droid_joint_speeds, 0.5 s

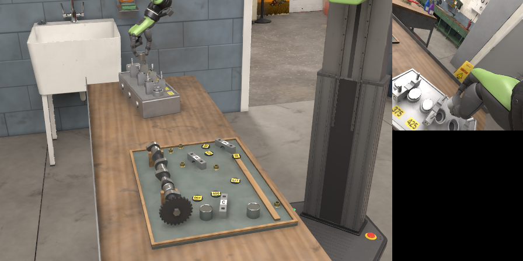R joints -58 97 60 15 119, 360 -706 1056, 1 1 -100, 89 -45 0, 15, tips 15 26 124, 15 68 125, 6 44 63, -10 43 56. Torso joints 896. Base. Camera 1708 492 1562, -74 -52 -43, -57 82 -1

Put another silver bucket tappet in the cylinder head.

[0.00, 0.00, 0.01, 0.00, 0.00, 1.00, 0.000, 0.000, 0.000, 0.000, 0.000, 0.000, 0.000, 0.000, 0.000, 0.000, 0.000, 0.000, 0.000, -0.003, 0.000, -0.023]
